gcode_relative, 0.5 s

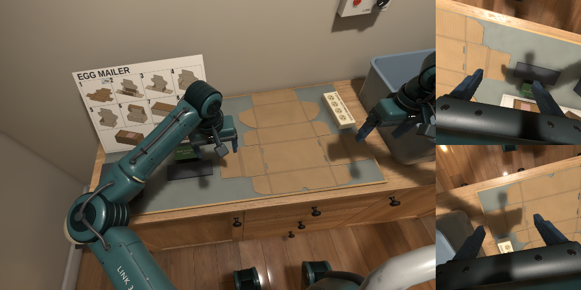R 456 -237 201, -1 4 -100, -1 100 4, 90. L 485 191 178, 0 -4 -100, -1 100 -4, 90. Base. Camera 163 174 718, 53 2 -85, -10 -99 -8

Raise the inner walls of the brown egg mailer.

T1 G91 G1 X61.3 Y-42.1 Z-91.2 A1.6 B-0.2 C0.2 S90.0
T2 G91 G1 X35.2 Y-21.1 Z-73.2 A-1.3 B-0.2 C0.6 S90.0
